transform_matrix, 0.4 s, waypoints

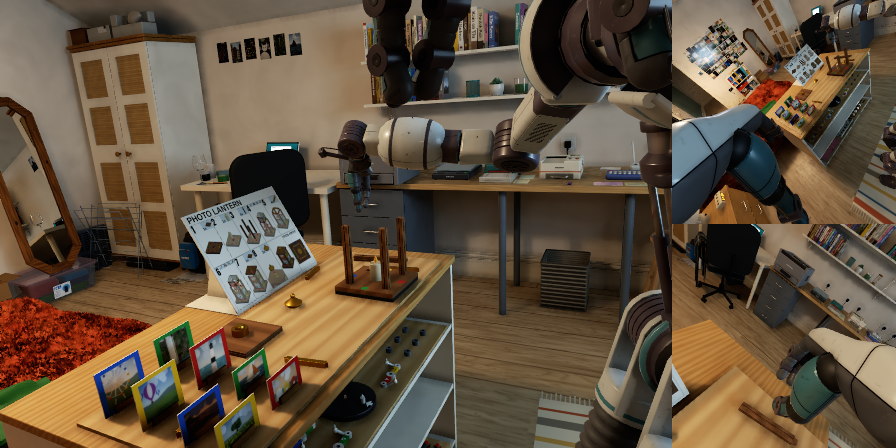R 505 -849 201, 2 -2 -100, -12 -99 2, 28, tips 21 34 153, 33 82 154, 9 82 154. L 247 454 572, 0 1 -100, -71 70 0, 119, tips 22 14 152, 30 -130 154, 6 -130 154. Base. Camera 294 758 568, 17 -95 -25, -98 -16 -8
right matrix: 0.992 -0.123 0.019 0.505 -0.122 -0.992 -0.022 -0.849 0.022 0.020 -1.000 0.201; gripper: 0.028; thumb: 0.021 0.034 0.153; index: 0.033 0.082 0.154; middle: 0.009 0.082 0.154
left matrix: -0.703 -0.711 0.000 0.247 -0.711 0.703 0.005 0.454 -0.004 0.003 -1.000 0.572; gripper: 0.119; thumb: 0.022 0.014 0.152; index: 0.030 -0.130 0.154; middle: 0.006 -0.130 0.154
base: 0.000 0.000 0.000

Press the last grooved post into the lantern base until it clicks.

right matrix: 0.977 -0.213 0.001 0.481 -0.213 -0.977 0.001 -0.846 0.000 -0.002 -1.000 0.110; index: 0.033 0.083 0.154
left matrix: -0.703 -0.711 0.001 0.247 -0.711 0.703 0.005 0.454 -0.004 0.003 -1.000 0.572
